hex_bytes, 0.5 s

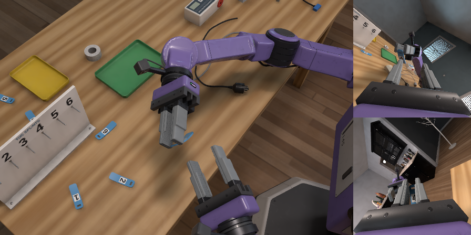R -12 599 330, -7 3 -100, -73 67 7, 19. L 53 599 284, -33 -5 94, 74 -63 23, 48. Base. Camera 1669, 0 85 53, 100 0 0

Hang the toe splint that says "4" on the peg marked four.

8B5699890AAF874859FF878C7C58427AC83F7767C3800800800
